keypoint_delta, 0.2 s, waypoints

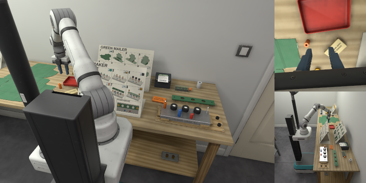R -494 600 1076, 0 100 -1, 98 0 -18, 38. Base. Camera 734, 2 57 82, 100 -3 0

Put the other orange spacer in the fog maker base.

R463535497500501503500501501 B500500500
